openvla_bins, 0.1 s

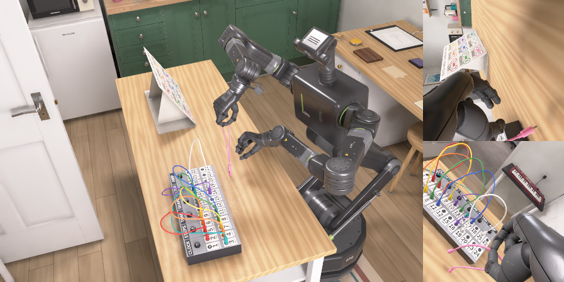R 58 -59 1542, 7 77 63, -88 35 -33, 0, tips 18 40 107, 19 52 108, 6 45 62, -10 43 56, -22 42 51. L 122 54 1699, -68 66 32, 23 61 -76, 24, tips 15 -27 124, 24 -66 125, 6 -67 125, -10 -40 66, -22 -39 59. Base. Camera 1213, -6 -77 -63

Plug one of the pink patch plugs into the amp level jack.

128 129 130 128 128 128 0 128 128 128 128 128 128 128 128 128 128 128 128 128 128 128 128 128 128 128 128 128 65 128 128 128 128 128 128 128 128 128 128 128 128 128 128 128 128 128 128
